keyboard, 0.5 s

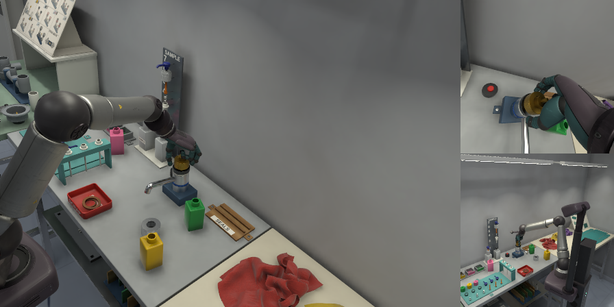R -70 711 989, -1 100 -2, 94 1 34, 57, tips 15 11 125, 24 83 125, 7 82 125, -10 41 64, -22 40 58. Base. Camera 857, 7 55 83, 99 -13 0

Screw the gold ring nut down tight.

> q53 x1 ring 0 -1 1
